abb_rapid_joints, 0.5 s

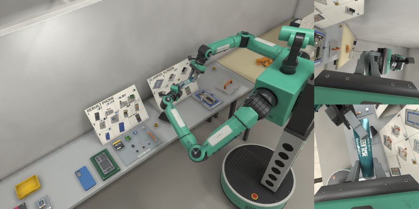R joints 90 8 -80 90 -93 70 7, 569 177 295, 12 49 -86, 97 -26 -1, 34. L joints 28 51 -18 100 -44 60 -159, 592 250 292, 20 -98 0, 0 0 100, 11. Torso joints 647. Base. Camera -225 1181 1357, 54 -45 -71, -71 -70 -9
T_ROB_R: MoveAbsJ [90.3,7.9,-80.0,89.9,-93.2,69.7,7.3], vmax, fine, tool0;
T_ROB_R: g_MoveTo 33.7;
T_ROB_L: MoveAbsJ [27.7,51.2,-18.4,99.6,-43.7,60.0,-159.1], vmax, fine, tool0;
T_ROB_L: g_MoveTo 11.0;
Set_torso [646.8];
Set_base [0.0,0.0,0.0];

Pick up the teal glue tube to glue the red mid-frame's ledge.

T_ROB_R: MoveAbsJ [90.3,7.9,-80.1,90.0,-93.3,69.6,7.4], vmax, fine, tool0;
T_ROB_R: g_MoveTo 53.8;
T_ROB_L: MoveAbsJ [27.8,51.2,-18.4,99.8,-43.7,59.8,-158.9], vmax, fine, tool0;
T_ROB_L: g_MoveTo 6.9;
